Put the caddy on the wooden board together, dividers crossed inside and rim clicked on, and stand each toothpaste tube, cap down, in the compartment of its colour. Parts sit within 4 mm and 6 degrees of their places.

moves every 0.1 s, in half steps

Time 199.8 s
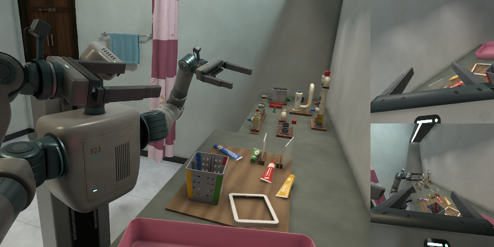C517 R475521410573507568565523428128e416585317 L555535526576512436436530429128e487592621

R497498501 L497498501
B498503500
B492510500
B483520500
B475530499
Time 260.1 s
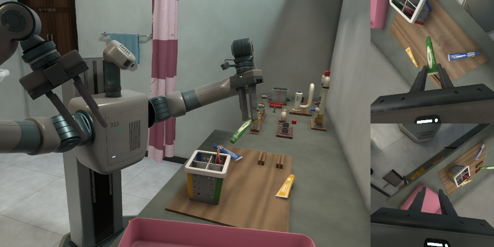C517 R449553409548587509575453547042e356552391 L562569506516594470450534580035e571550598

L449434421513530462500e462374415
L448436418513530462500e455382410
L448438418513528462500e445382413
L447440416514528460500e443394408
L447440416514530460500e433396411
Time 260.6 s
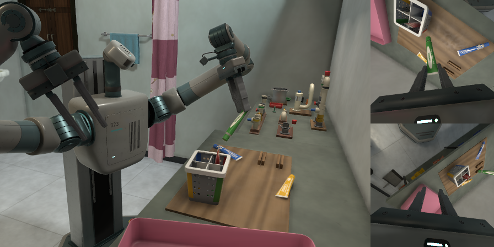C517 R449553409548587509575453547042e356552391 L551557489536590475477534591035e562526581

L445442413514530460500e426404413
L445446413513530462500e425416411
L444448413513530462500
L444452411513530462500e427440405
L443456408514530460500e414434413
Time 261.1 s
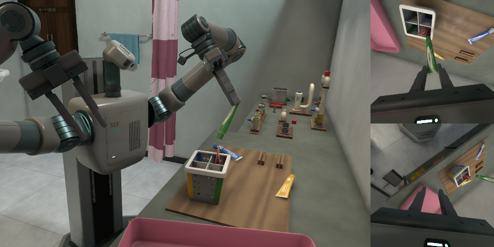C517 R449553409548587509575453547042e356552391 L540547470553581475505527596035e547509562

L441462408512530460500e408440417
L439468407512530460500e411452414
L439482407514530460500e421470411
L441498408513530462500
L448524418513528462500
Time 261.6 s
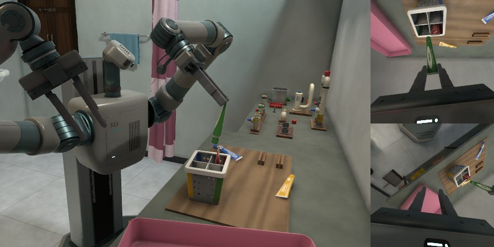C517 R449553409548587509575453547042e356551391 L528543451568567469531512594035e530499545

L456546432512528464500
L470558453510524470500
L482558473507518479500
L491542489504510489500
L496524499
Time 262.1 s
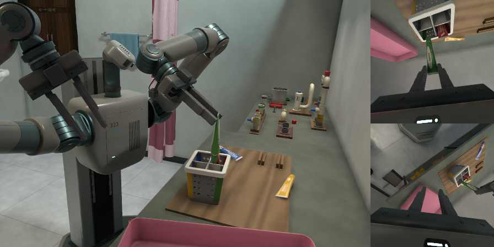C517 R449553409548587509575453547042e356551391 L524553442574556464544500590035e525501534

L499508502501502498500
L499502504
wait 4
L501498504
hold
hold
L502504505
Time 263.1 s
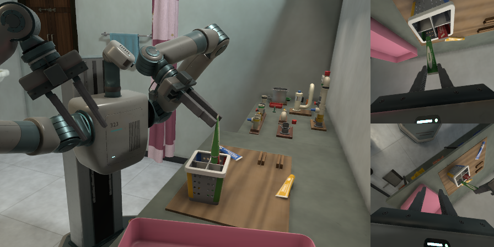C517 R449553409548587509575453547042e356551391 L523554442574556464544499590035e525501533

L502514505
L502534507
L501556504
L501574504
L499584504
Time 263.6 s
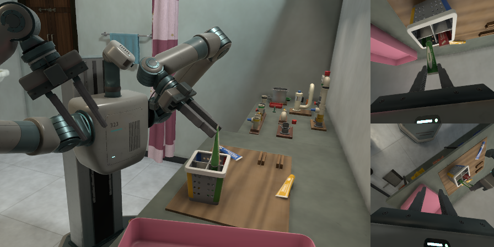C517 R449553409548587509575453547042e356551391 L524563443574556464544499590035e527504531

L499586504e509528467
L499584504
L499572504
L501558504
L499544502
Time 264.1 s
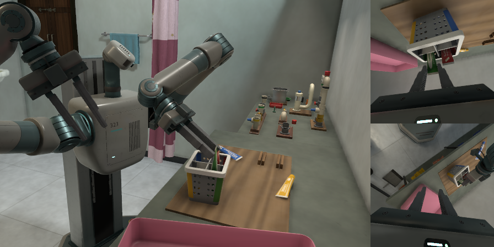C517 R449553409548587509575453547042e356551391 L524579443574556464544500590035e529509525

L499536502
L499528502
L499518504
hold
L501502504
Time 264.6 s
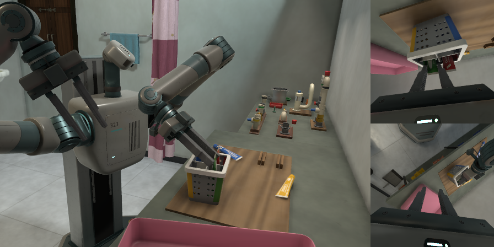C517 R449553409548587509575453547042e356551391 L524584443574556463544499590035e529512522

L501500503
hold
hold
L501500503500500500510
L499500502500500500508
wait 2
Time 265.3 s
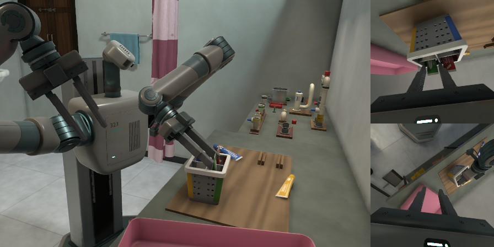C517 R449553409548587509575453547042e356551391 L524584443574556464544499590043e529512522

hold
hold
hold
hold
hold
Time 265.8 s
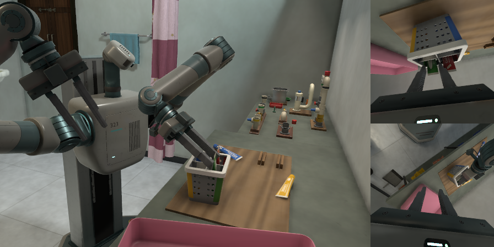C517 R449553409548587509575453547042e356551391 L524584443574556464544499590043e529512522

hold
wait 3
L501482504
L501464504
L502434507501500503500
L502414511506502508508
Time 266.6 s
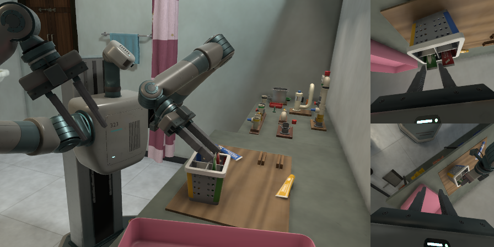C517 R449553409548587509575453547042e356551391 L524578443574557464544499590043e529510524

L508410526513504517500
L515422541521508526500
L523448561525510532500
L531472576527510537500
L536494586531510538500
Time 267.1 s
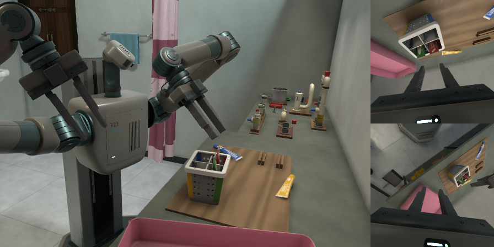C517 R449553409549587509575453547042e356551391 L528566453559575470550495587051e537507539

L538508592531510538500e571532577
L538518592531510538500e568538572
L537526593531510538500e566544567
L537530593530510540500e563550562
L537532593532510541500e559554556
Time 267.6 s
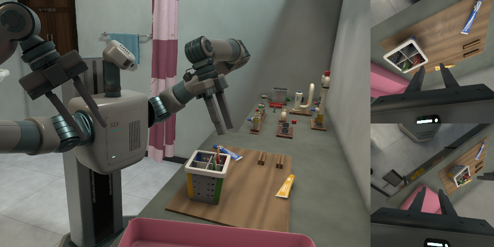C517 R449553409549587509575453547042e356552391 L536570471534593485558492581051e551515555

L536534593533510539500e554556551
L536536593533510539500e550556545
L534538592531510538500e547558542
L534538592531510538500e538546543
L534540590531510538500e528536541
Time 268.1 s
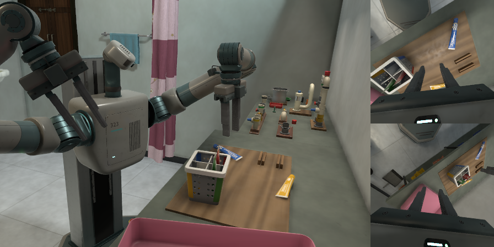C517 R449553409548587509575453547042e355552391 L543578489507600505566491575051e561526565

L534540590531510538500e518522540
L534540590533510539500e511514536
L533540588531510538500e507508530
L533542588531510538500e505504523
L534544586531510538500e510516514
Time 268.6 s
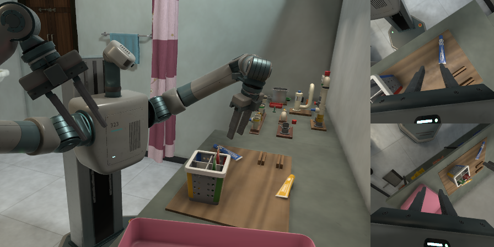C517 R449553409548587509575453547042e355552391 L550587507481594527573495568051e564529573

L531548583531510538500e520534505
L529552576530510536500e526550498
L522552558524510529500
L515546543518508521500
L508532526511504512500
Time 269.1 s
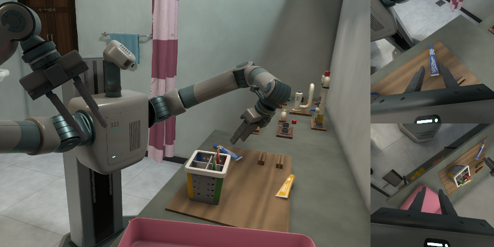C517 R449553409548587509575453547042e355552391 L555597519464582544578500563051e568537574

L504518514
hold
hold
L499500502
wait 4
L497500501
hold
hold
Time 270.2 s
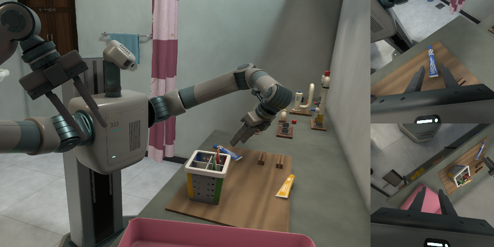C517 R449553409548587509575453547042e355552391 L555598520463581546578500562051e569539574

L500512500
L500526500
L500548500
L498560499502500501500e510526489
L497562501e510526489
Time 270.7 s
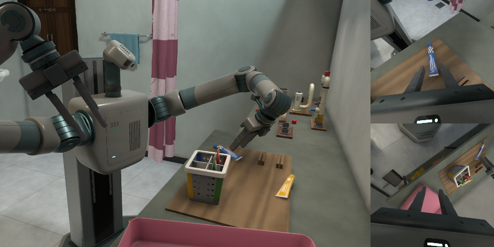C517 R449553409548587509575453547042e355552391 L555605520463581546578500562051e570542573

L497554501e508522490
L499542502
L499530502
hold
hold
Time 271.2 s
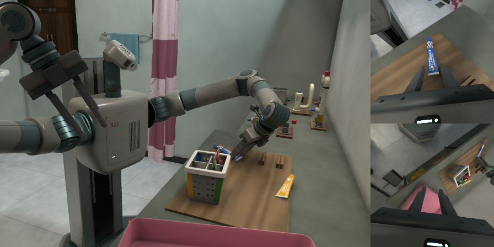C517 R449553409548587509575453547042e355552391 L555613519463580547578500562051e572546572

L499502502
L499500502498500499481
hold
hold
hold
